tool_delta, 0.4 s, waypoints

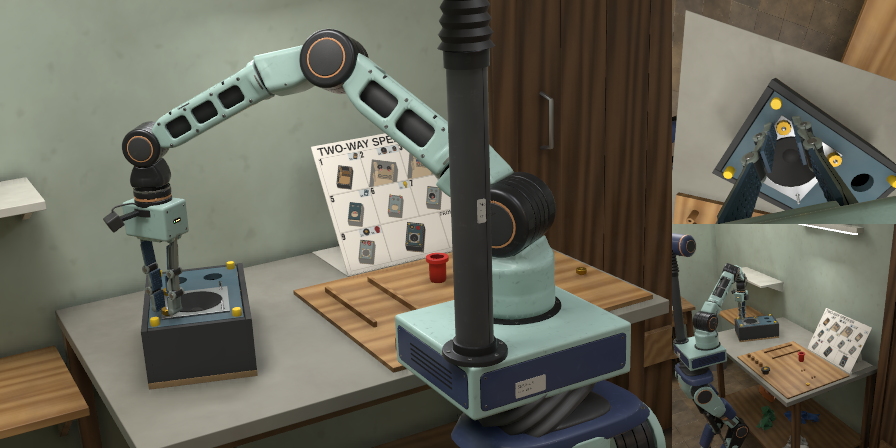R -344 653 1646, -1 100 0, -85 -1 53, 26. Base. Camera 796, -2 31 95, 100 7 0

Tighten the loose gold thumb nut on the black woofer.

R500500503500500480484 B500500500
